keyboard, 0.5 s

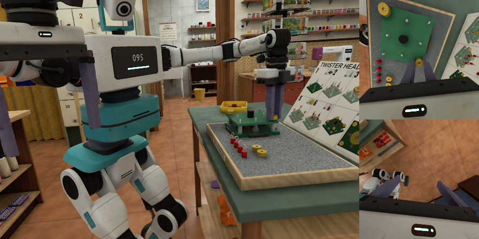R -208 115 361, 0 100 0, -57 0 -82, 128. L 319 232 786, 0 100 0, 90 0 44, 25. Base. Camera 333, -2 28 96, 100 6 0

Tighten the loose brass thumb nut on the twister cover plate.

L> q12 z17
